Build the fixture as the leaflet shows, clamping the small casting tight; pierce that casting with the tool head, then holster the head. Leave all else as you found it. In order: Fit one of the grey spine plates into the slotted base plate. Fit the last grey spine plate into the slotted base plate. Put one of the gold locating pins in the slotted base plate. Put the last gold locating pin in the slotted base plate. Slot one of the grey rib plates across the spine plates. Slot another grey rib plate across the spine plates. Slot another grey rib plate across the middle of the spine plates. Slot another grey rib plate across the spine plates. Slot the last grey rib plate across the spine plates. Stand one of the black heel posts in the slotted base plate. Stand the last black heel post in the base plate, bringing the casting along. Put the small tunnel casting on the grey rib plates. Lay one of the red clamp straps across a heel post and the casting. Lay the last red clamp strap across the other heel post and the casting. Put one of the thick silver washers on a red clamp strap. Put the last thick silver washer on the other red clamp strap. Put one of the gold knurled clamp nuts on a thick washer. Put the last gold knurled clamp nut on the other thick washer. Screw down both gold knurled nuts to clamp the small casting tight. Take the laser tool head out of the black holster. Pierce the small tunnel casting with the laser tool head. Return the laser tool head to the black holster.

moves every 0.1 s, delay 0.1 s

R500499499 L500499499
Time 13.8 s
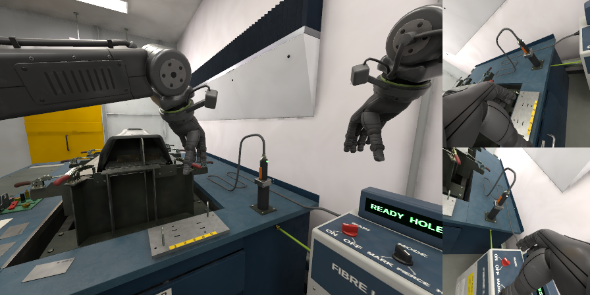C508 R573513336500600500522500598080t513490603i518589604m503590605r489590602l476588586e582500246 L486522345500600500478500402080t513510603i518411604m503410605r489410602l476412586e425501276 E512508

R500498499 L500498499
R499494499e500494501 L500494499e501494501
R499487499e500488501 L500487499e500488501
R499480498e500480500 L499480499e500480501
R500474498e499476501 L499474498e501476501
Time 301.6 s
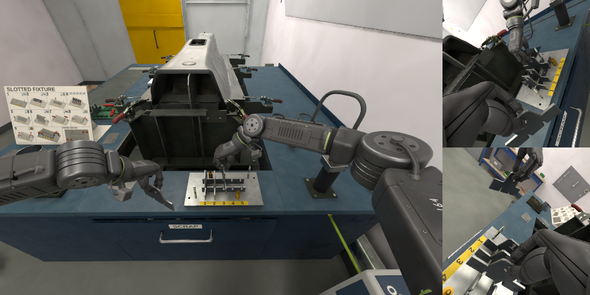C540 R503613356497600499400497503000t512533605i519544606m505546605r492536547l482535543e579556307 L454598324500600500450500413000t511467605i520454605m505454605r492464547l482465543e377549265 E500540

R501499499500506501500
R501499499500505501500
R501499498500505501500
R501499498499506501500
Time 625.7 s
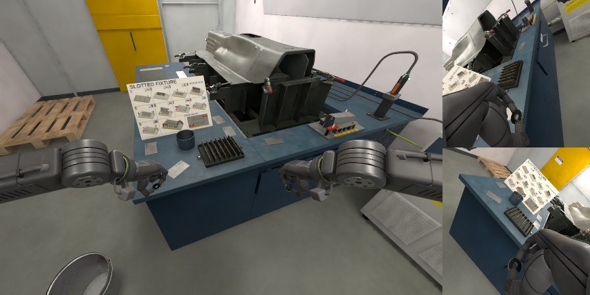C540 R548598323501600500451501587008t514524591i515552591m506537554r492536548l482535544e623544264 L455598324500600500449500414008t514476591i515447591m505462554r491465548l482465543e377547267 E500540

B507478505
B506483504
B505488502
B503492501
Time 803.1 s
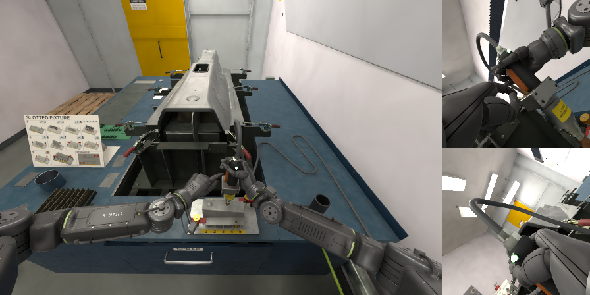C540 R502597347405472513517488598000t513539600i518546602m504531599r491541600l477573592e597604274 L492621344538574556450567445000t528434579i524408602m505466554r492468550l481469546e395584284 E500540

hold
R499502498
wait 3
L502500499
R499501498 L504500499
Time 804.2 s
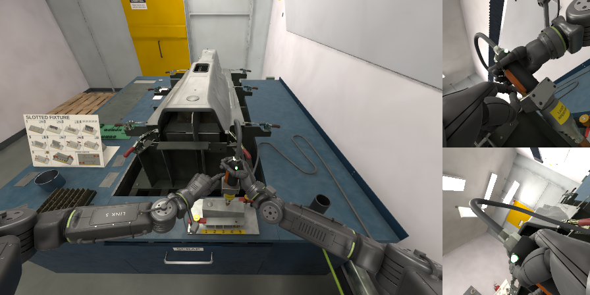C540 R502597347405472514517489598000t513539600i518546602m504531599r491541600l477573592e597605274 L494622344538574556450567445000t528434579i524408602m505466554r492468550l481469546e396585285 E500540

L506500499e505499506
R499501499 L506500500e505502504
L506500500i501499499
L506501499
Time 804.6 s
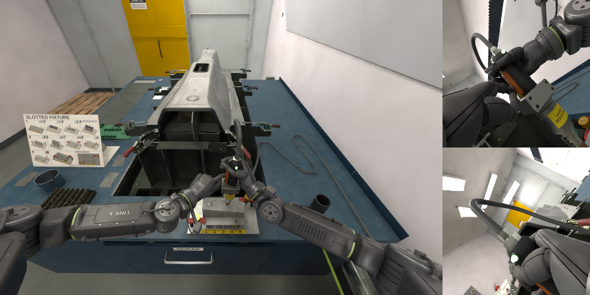C540 R502597347405472514518489598000t513539600i518546602m504531599r491541600l477573592e597605274 L496622344538574556451567445000t528434579i523408602m505466554r492468550l481469546e398585287 E500540

L507501499i501499499
L507501499
L507501499
L499499499
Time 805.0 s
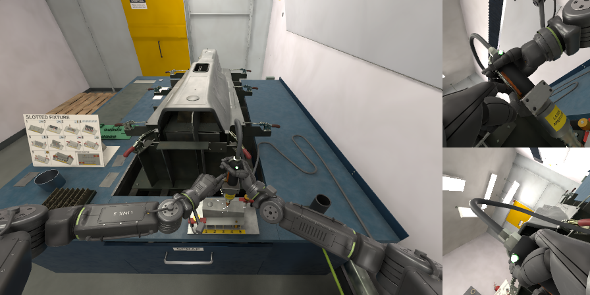C540 R503597347405472514518489598000t513539600i518546602m504531599r491541600l477573592e597604273 L498622344538573556451568445000t528434579i521409602m505466554r492468550l481469546e400586287 E500540

hold
Rt500523487i499485493l500499500 Li504498499
Li504498499
Li504498500
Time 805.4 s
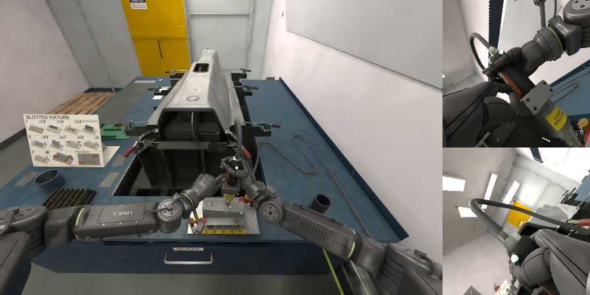C540 R503597347405472514518489598000t513539600i517546602m504531599r491541600l477572592e597604274 L497622344538573556451568445000t528434579i523409602m505466554r492468550l481469546e399585287 E500540

Rt500523487i500484492l500499500 Li504499500
L501500498i504498499
hold
Ri498487494 L501500498
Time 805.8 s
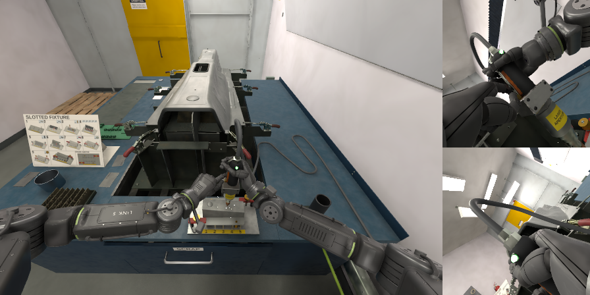C540 R502597347405472514518489598000t513539600i519545602m504531599r491541600l477571592e597605273 L497622344538573556451568445000t528434579i524408602m505466554r492468550l481469546e399585287 E500540

hold
hold
Ri496489495l500499500
Li503499500
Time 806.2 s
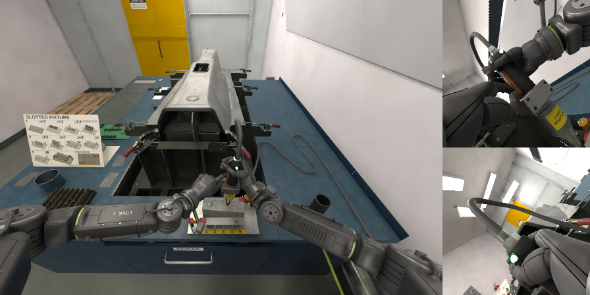C540 R502597347405472514517490598000t513539600i520544602m504531599r491541600l477570592e597605273 L497622344538573556451567445000t528434579i524407602m505466554r492468550l481469546e399585287 E500540

hold
Ri498487494
R498502498
hold
R498501498i499485493 Li503500499
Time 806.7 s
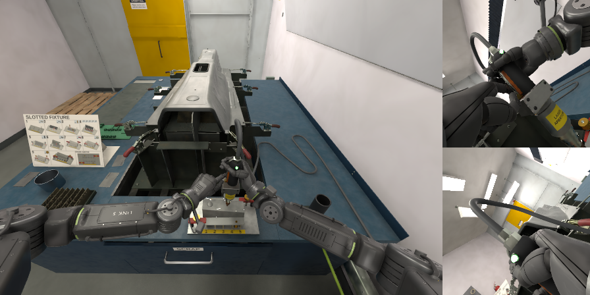C540 R502597347405472514518488598000t513539600i518545602m504531598r491541600l477570592e597605274 L497622344538573556451568445000t528434579i524407602m505466554r492468550l481469546e399585287 E500540

hold
Li503500499
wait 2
L492498498499502501500
L484497498498502501500i503500500
R498501499 L478490498498502501500
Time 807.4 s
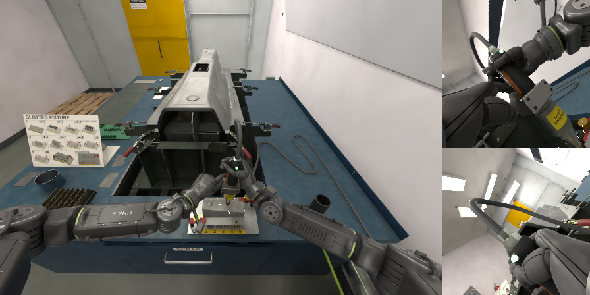C540 R502597347405472514518489598000t513539600i518545602m504531598r491541600l477570592e597605273 L495622344538574555450567445000t528434579i525408602m505466554r492468550l481469546e397584286 E500540

L477485499i501499500
R499498499 L481483500i498500500
R499494499 L487487500i497500500
R500486498 L493492500
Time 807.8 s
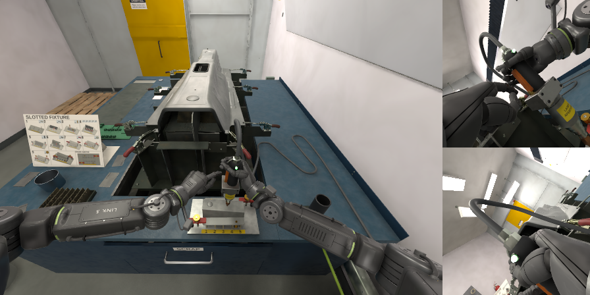C540 R502597347405472514517489598000t513539600i518545602m504531598r491541600l477570592e597605273 L489618344538575554449566444000t528434579i526408602m505466554r492468550l481469546e392579282 E500540

R500479498
R500480497
R499487497
hold
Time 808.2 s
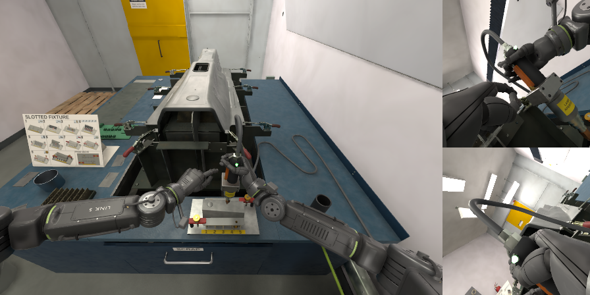C540 R502592346405471514518489598000t512539600i518545602m504531598r491541600l477570592e597604272 L487616344538575554449566444000t528434579i524408602m505466554r492468550l481469546e391578281 E500540

hold
hold
hold
L486498498
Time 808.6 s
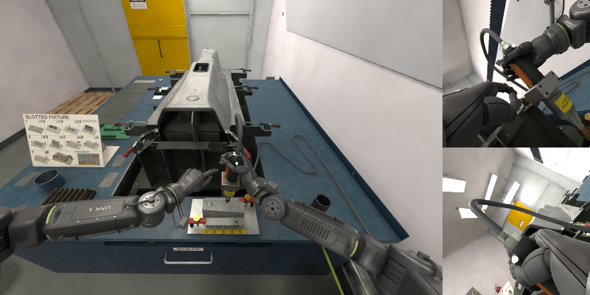C540 R502591346405471514518489598000t512539600i518545602m504530598r491541600l477570592e597605272 L487617344538575554449566444000t528434579i524408602m505466554r492468550l481469546e391578281 E500540

R500495498 L471495497499500501500e483486484
R499484498 L457492493495498504500
R500470498 L452489487490497507500
R506458498 L458487482486496509500
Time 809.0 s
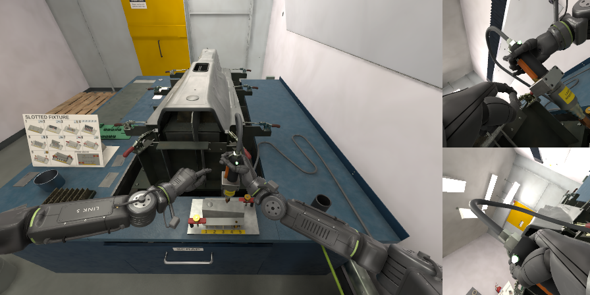C540 R502589346405471514518489598000t512539600i518545602m504530598r491541600l477570592e598604273 L477615343536578552448563442000t528434579i524408602m505466554r492468550l481469546e383571274 E500540

R515453497 L467487479482495510500
R533461497501500498500 L476488477480494511500
R551473498501500497500e534477480 L480488476479494512500
R564485498e537477470 L482489476479495512500
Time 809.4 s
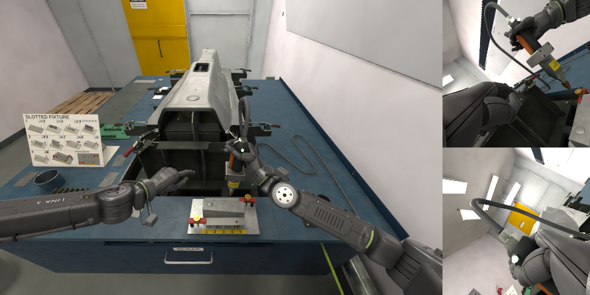C540 R509576346405472514518489598000t512539600i518545602m504530598r491541600l477570592e606597271 L466612336523590537446544428000t528434579i524408602m505466554r492468550l481469546e379558269 E500540

R568492498501500497500e539466470 L483489476478495512500
R569496498501500497500 L483489476478495512500
R568497498501500497500 L483490476479495512500
R569497498501499497500 L486492480482496510500e502479501
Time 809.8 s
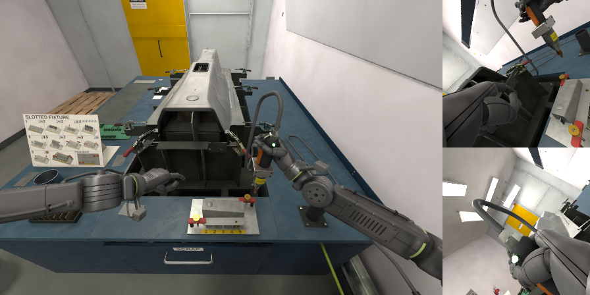C540 R532574346405474515518488598000t512539600i518545602m504530598r491541600l477570592e619583260 L459608328509598515447517417000t528434579i524408602m505466554r492468550l481469546e378549267 E500540

R569497498501499497500 L489494484487498508500
R570497498501499497500 L494495490492499505500
R570497498501500497500t501522488i499485492
R569498498501500497500
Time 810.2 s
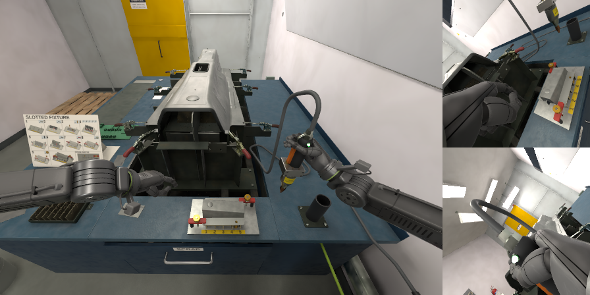C540 R556574346404476514517488598000t512539600i518545602m504530598r491541600l477570592e626569252 L455607323501600501449501414000t528434579i524408602m505466554r492468550l481469546e378545267 E500540

R569498498501500496500
R568499498
R566502498501500497500
R554512498501500497500
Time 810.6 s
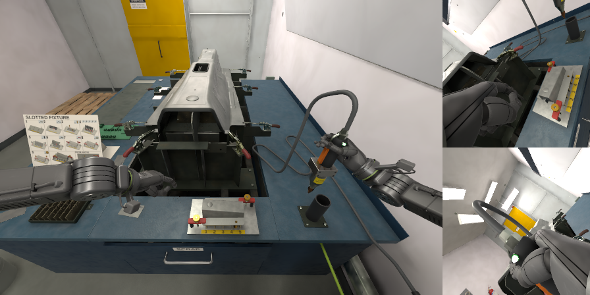C540 R580574346403479514517487598000t512539600i516545602m504530598r491541600l477570592e628564247 L455607323500600500449500414000t528434579i524408602m505466554r492468550l481469546e378545267 E500540

R539524498
R521535498500500498500
R508541498
R500543498
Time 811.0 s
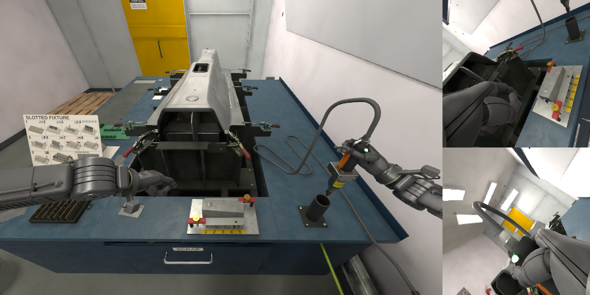C540 R593583346403480514517486598000t512539600i516545602m504530598r491541600l477570592e626568250 L455607323500600500449500414000t528434579i524408602m505466554r492468550l481469546e378545268 E500540

R498543498
R498542498
R498538498
R498526498
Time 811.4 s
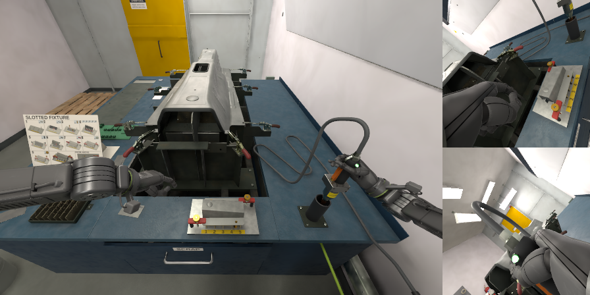C540 R593598346403480514517486598000t512539600i516545602m504530598r491541600l477570592e624576254 L455607323500600500449500414000t528434579i524408602m505466554r492468550l481469546e378545268 E500540

hold
hold
Ri501484492m500497499
hold
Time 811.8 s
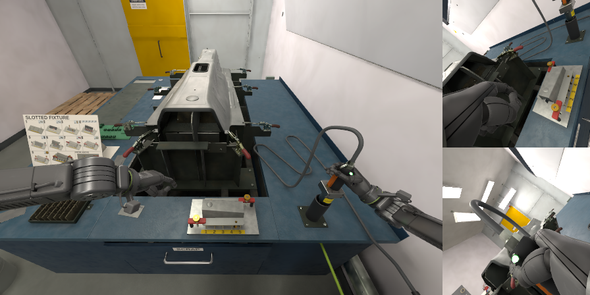C540 R593604345403480514517486598000t512539600i516545602m504530598r491541600l477570592e623578255 L455607323500600500449500414000t528434579i524408602m505466554r492468550l481469546e378545267 E500540

hold
hold
L498500499
R498497500 L497500499
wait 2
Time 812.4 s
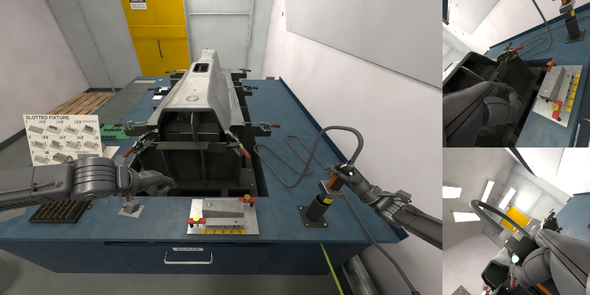C540 R593604346403480514517486598000t512539600i516545602m504530598r491541600l477570592e623578255 L455607323500600500449500414000t528434579i524408602m505466554r492468550l481469546e378545267 E500540

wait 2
R498498498
R498500498
R498502498
R498504499
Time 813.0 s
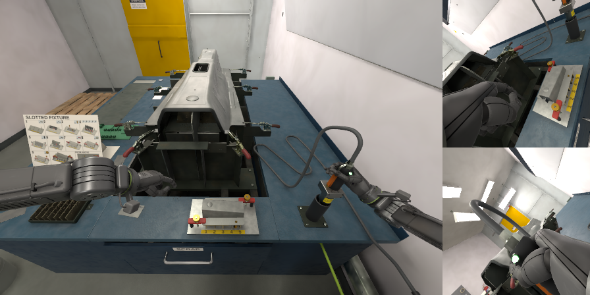C540 R593604346403480514517486598000t512539600i516545602m504530598r491541600l477570592e622578255 L455607323500600500449500414000t528434579i524408602m505466554r492468550l481469546e378545267 E500540

R498504499
R498504499
R498504498
R498504498
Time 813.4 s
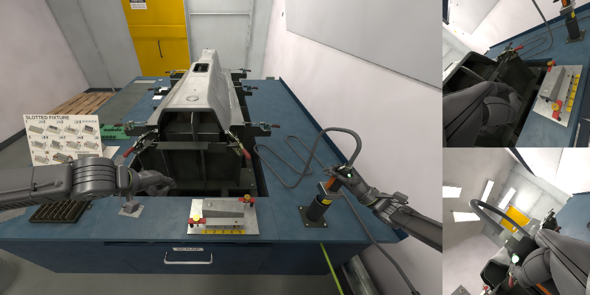C540 R593607346403480514517486598000t512539600i516545602m504530598r491541600l477570592e622580256 L455607323500600500449500414000t528434579i524408602m505466554r492468550l481469546e378545267 E500540

R499504499
R499504499
R498504499
R498504499
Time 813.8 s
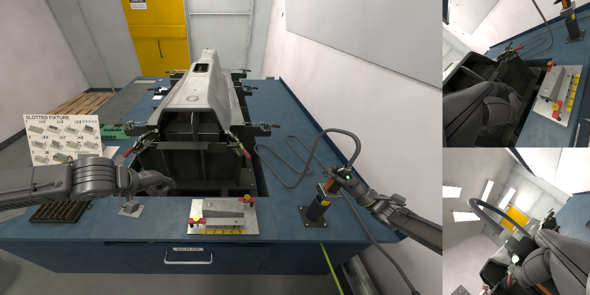C540 R593609346403480514517486598000t512539600i516545602m504530598r491541600l477570592e621582257 L455607323500600500449500414000t528434579i524408602m505466554r492468550l481469546e378545267 E500540

R498504498
R498504498
R498504498
R498504499
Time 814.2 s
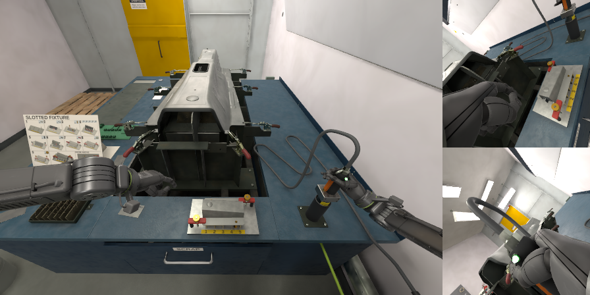C540 R593611346403480514517486598000t512539600i516545602m504530598r491541600l477570592e620583258 L455607323500600500449500414000t528434579i524408602m505466554r492468550l481469546e378545267 E500540

R498505499
R498505499
R499505499
R499504499
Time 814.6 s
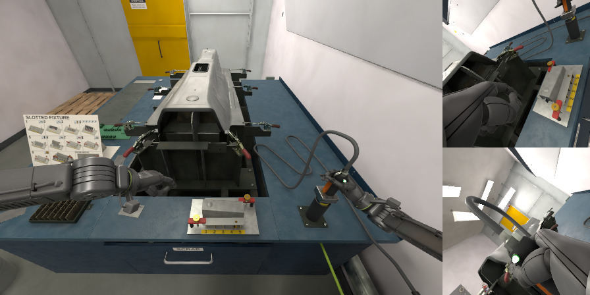C540 R593614346403480514517486598000t512539600i516545602m504530598r491541600l477570592e619585259 L455607323500600500449500414000t528434579i524408602m505466554r492468550l481469546e378545267 E500540

R498504499
R498504499
R498505499
R499504499t500523487i501483491
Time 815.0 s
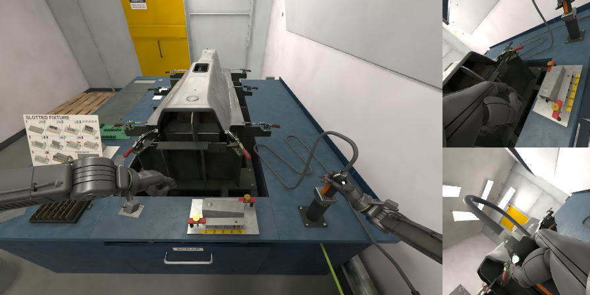C540 R593616346403480514517486597000t512539600i516545602m504530598r491541600l477570592e618586260 L455607323500600500449500414000t528434579i524408602m505466554r492468550l481469546e378545267 E500540

R499504499
R499504499
R498505499499500499500
R498505499
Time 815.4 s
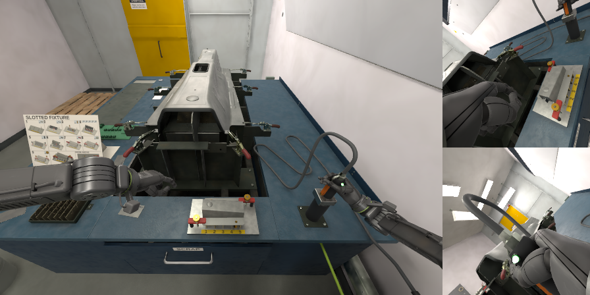C540 R593618346403480514517486598000t512539600i516544602m504530598r491541600l477570592e617588260 L455607323500600500449500414000t528434579i524408602m505466554r492468550l481469546e378545268 E500540

R498505499
R498506499
R499498499
hold
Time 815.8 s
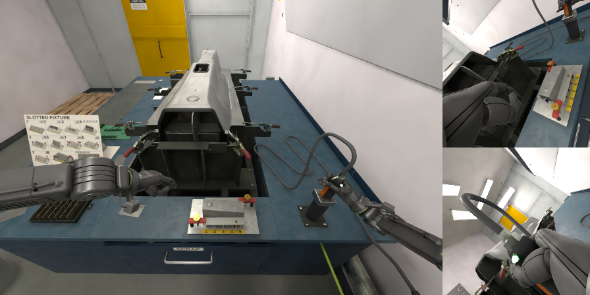C540 R593619347403481514517486597000t512539600i517544602m504530598r491541600l477570592e617588262 L455607324500600500449500414000t528434579i524408602m505466554r492468550l481469546e378545269 E500540

hold
R500498500500500500500
hold
hold
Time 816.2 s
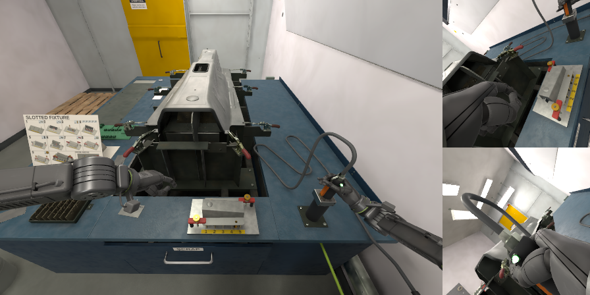C540 R593619346403481514517486598000t512539600i517544602m504530598r491541600l477570592e617588260 L455607323500600500449500414000t528434579i524408602m505466554r492468550l481469546e378545268 E500540

R499497499500500499500
hold
hold
hold
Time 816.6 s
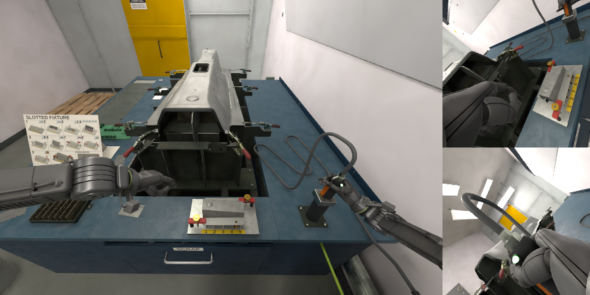C540 R593619346403481514517486598000t512539600i517544602m504530598r491541600l477570592e617587260 L455607323500600500449500414000t528434579i524408602m505466554r492468550l481469546e378545268 E500540

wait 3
Rt500522487i501484491
R499499499500500500500t500518490i500488494m499498499
Rt499506496i501497498m499500500
Rt499498500i501502501m499501501
Rt500497500i501504501m499502501r500502500l500502500
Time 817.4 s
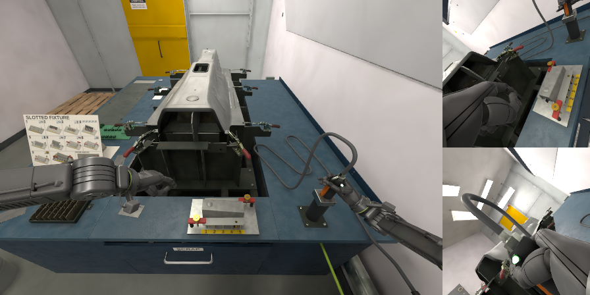C540 R593619346403480515517486597000t512538600i516545602m504530598r491541600l477570592e617588261 L455607323500600500449500414000t528434579i524408602m505466554r492468550l481469546e378545268 E500540

R498498499500500499500t499497500i500504501m501503501r500503500l500501500
Rt499497500i500503501m499505502r500503500l500503500
Rt498493501i500506501m499509503r500507501l500504499
Rt498482503i500514502m497527507r500512502l501508497
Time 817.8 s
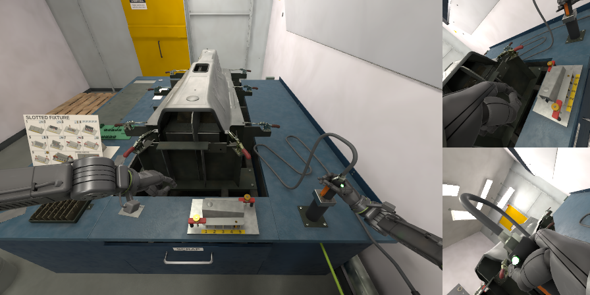C540 R593619346403481515517486597000t514535599i517550603m505531598r491544600l476573592e617588260 L455607323500600500449500414000t528434579i524408602m505466554r492468550l481469546e378545268 E500540

R499499499t497470504i501520502m497532507r499520502l500513495
Rt499465502i501522502m498530505r500521501l500513495
Rt500473500i501521501m499525502r500517501
Rt501484500i500519499m499519501r500518500
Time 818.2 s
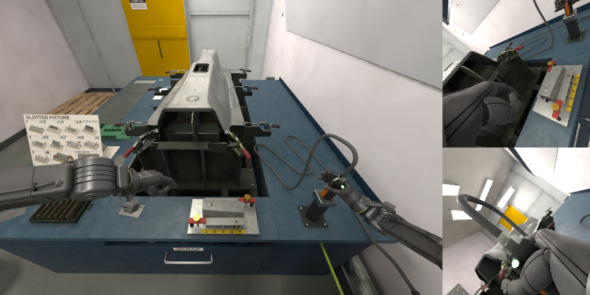C540 R593618346403481515517486597054t512502604i518573606m501565606r490567602l476586587e617588260 L455607323500600500449500414000t528434579i524408602m505466554r492468550l481469546e378545268 E500540

Rt501495500i500511498m500516500
Rt501500501i500503499m499509500r500509499
Rt500502501i500499501m500504500
Ri500497501m501501500
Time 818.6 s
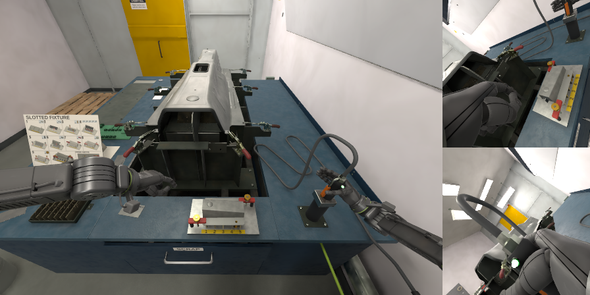C540 R593618346403481515517486597080t513493604i518587605m500584606r489582602l477586587e617588260 L455607323500600500449500414000t528434579i524408602m505466554r492468550l481469546e378545268 E500540

Rm501500499
Rt500501500i500498500m502500499r500501500
hold
Rt500501500
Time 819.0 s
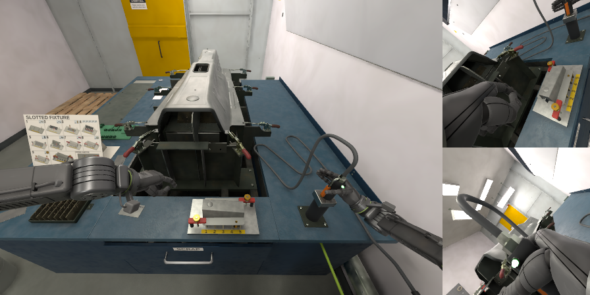C540 R593619346403481515517486597075t512495604i518580607m502584606r489584602l477586587e617588260 L455607323500600500449500414000t528434579i524408602m505466554r492468550l481469546e378545268 E500540

Rm501500500
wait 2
R500500499500500501500l500501500
Rl500499500
Rl500498501
Rl500498501
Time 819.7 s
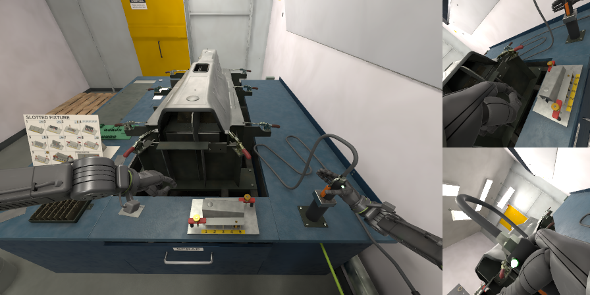C540 R593619346403480515517486598074t512495604i518580607m503584606r489584602l477586587e617588261 L455607323500600500449500414000t528434579i524408602m505466554r492468550l481469546e378545268 E500540

Rl500497502
Rl500498501
Rl500499500
hold
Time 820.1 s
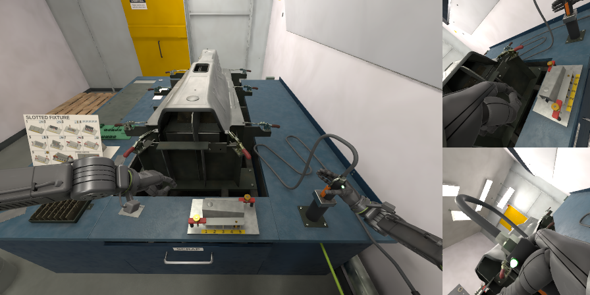C540 R593619346403480515517486598074t512495604i518580607m503584606r489584602l477582589e617588261 L455607323500600500449500414000t528434579i524408602m505466554r492468550l481469546e378545268 E500540

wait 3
R500499498500501500500
R503500497500504501500
R505501497500506502500
R507502496500508502500
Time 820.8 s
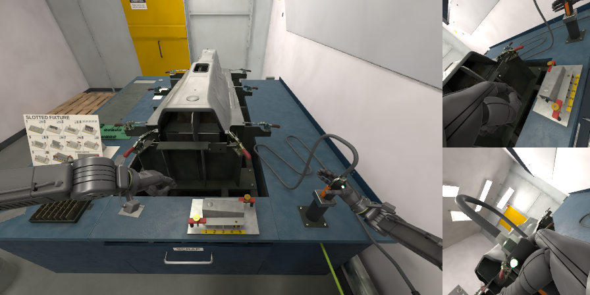C540 R594619346404480517520486597074t512495604i518580607m503584606r489584602l477581589e618588259 L455607323500600500449500414000t528434579i524408602m505466554r492468550l481469546e378545268 E500540

R508502496499509502500
R508502496499509502500
R508501496499509502500
R508501496500509502500
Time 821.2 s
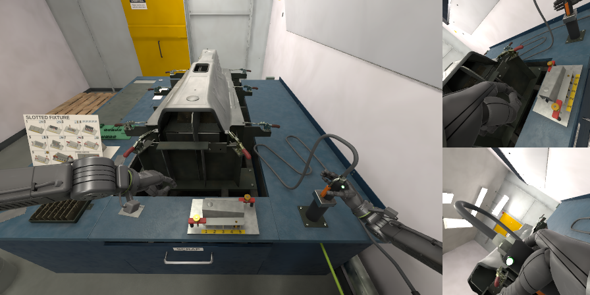C540 R597620345406478527530488595074t512495604i518580607m503584606r489584602l477581589e619587256 L455607323500600500449500414000t528434579i524408602m505466554r492468550l481469546e378545268 E500540

R508502495500509502500
R508502495500509502500
R510503493500511502500
R514504489500513502500
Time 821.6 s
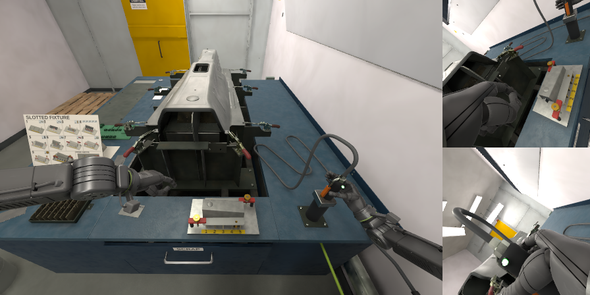C540 R600620345410476537541489591074t512495604i518580607m503584606r489584602l477581589e620587253 L455607323500600500449500414000t528434579i524408602m505466554r492468550l481469546e378545268 E500540

R518505484500516502500
R520506479500517501500
R519503474499518499500
R514499467496518496500
